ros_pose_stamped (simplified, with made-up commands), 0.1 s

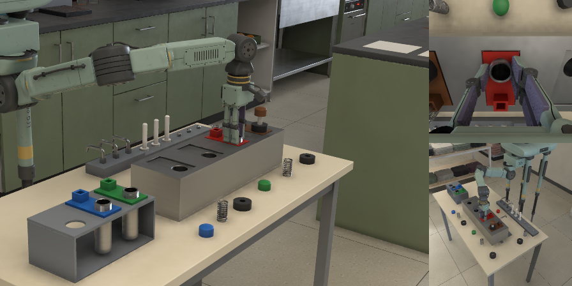R 734 341 135, 1 0 -100, -1 -100 0, 35. Base. Camera 1713 -1282 753, -51 80 -32, 83 56 5
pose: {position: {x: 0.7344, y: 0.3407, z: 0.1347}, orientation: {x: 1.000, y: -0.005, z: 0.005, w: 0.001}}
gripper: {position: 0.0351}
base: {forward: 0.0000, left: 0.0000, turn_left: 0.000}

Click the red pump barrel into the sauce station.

pose: {position: {x: 0.7336, y: 0.3402, z: 0.1377}, orientation: {x: 1.000, y: -0.005, z: 0.003, w: 0.001}}
gripper: {position: 0.0004}
